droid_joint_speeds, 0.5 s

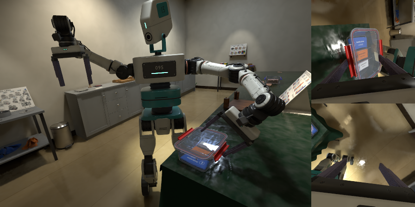R joints -3 119 27 100 -56 105 -157, 347 -412 377, 0 0 -100, 0 -100 0, 128. L joints 85 31 -100 45 130 -98 -31, 499 211 99, -45 -46 -77, -53 -55 64, 120. Torso joints 326. Base. Camera 1052 -18 464, -95 -2 -30, 0 100 -8

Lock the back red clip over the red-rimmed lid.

[0.00, 0.00, 0.00, 0.00, 0.00, 0.00, 0.00, 0.00, 0.04, 0.00, 0.02, -0.03, 0.00, -0.06, 0.01, 0.06, 0.000, 0.000, 0.000, 0.000]
